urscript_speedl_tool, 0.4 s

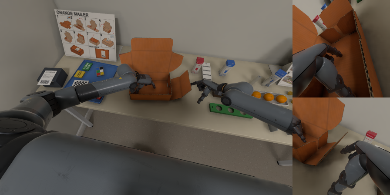R 291 600 380, -43 90 -2, -13 -4 99, 71, tips 17 -13 122, 29 105 124, 6 44 75, -13 40 66. L -1 657 450, 1 100 6, -93 3 -37, 72, tips 17 16 120, 29 -102 124, 6 -44 75, -13 -40 67. Base. Camera 672, 0 87 50, 100 0 0

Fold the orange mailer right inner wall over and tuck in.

speedl(in_tool([0.041, 0.026, 0.021, -0.04, 0.00, -0.02]), a=5) # right
rq_move(67) # right
set_thumb([0.000, 0.000, 0.000]) # right
set_index([0.000, 0.000, 0.000]) # right
set_middle([0.000, 0.000, 0.000]) # right
set_ring([0.000, 0.000, 0.000]) # right
speedl(in_tool([0.000, 0.000, 0.000, 0.00, 0.00, 0.00]), a=5) # left
rq_move(102) # left
set_thumb([0.000, 0.000, 0.000]) # left
set_index([0.000, 0.000, 0.000]) # left
set_middle([0.000, 0.000, 0.000]) # left
set_ring([0.000, 0.000, 0.000]) # left
set_base([0.000, 0.000, 0.000])
